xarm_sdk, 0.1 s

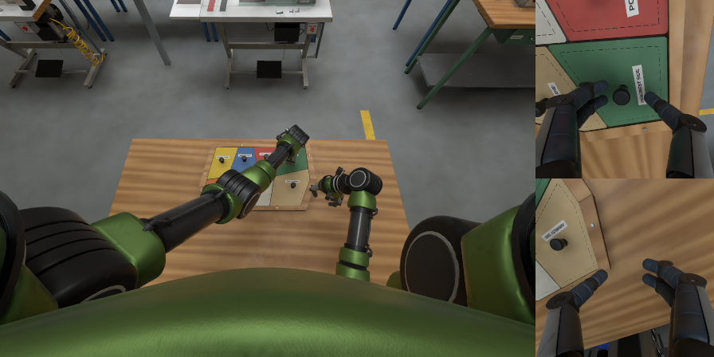R 366 -221 977, 0 0 -100, -41 -91 0, 48, tips 0 -33 146, 12 32 146, -12 32 147. L 599 -116 898, -6 4 -100, 95 -30 -7, 50, tips 0 36 145, 12 -30 147, -12 -31 147. Base. Head 0 66. Camera 93 -2 1781, 41 0 -91, 0 -100 0
right.set_servo_cartesian([366.4, -221.0, 977.0, 179.8, -0.1, -24.3])
right.set_gripper_position(323)
right.move_thumb(0.0, -32.8, 145.6)
right.move_index(11.5, 32.4, 146.2)
right.move_middle(-11.5, 31.9, 146.5)
left.set_servo_cartesian([599.0, -115.8, 897.6, -176.2, -1.2, 72.2])
left.set_gripper_position(334)
left.move_thumb(0.0, 36.0, 145.1)
left.move_index(11.5, -30.4, 147.0)
left.move_middle(-11.5, -30.9, 146.7)
base.move(0.0, 0.0, 0.0)
head.move(0.1, 66.0)

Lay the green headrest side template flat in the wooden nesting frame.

right.set_servo_cartesian([366.1, -220.8, 977.1, 179.7, -0.2, -24.3])
right.set_gripper_position(327)
right.move_thumb(0.0, -33.3, 145.6)
right.move_index(11.5, 32.9, 146.1)
right.move_middle(-11.5, 33.0, 146.3)
left.set_servo_cartesian([590.3, -115.9, 932.6, -176.7, -0.9, 72.3])
left.move_thumb(0.0, 34.0, 145.1)
left.move_index(11.5, -32.8, 147.2)
left.move_middle(-11.5, -32.5, 146.6)
base.move(-0.1, 0.0, 0.0)
head.move(0.2, 66.0)
